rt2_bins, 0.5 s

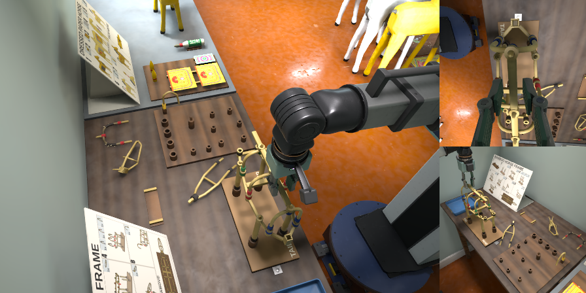R 632 4 276, -8 -1 -100, 100 0 -8, 28. Base. Camera 884 317 884, -20 -59 -79, -96 29 3

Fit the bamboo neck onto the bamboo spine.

0 141 118 145 130 127 126 188 128 128 128
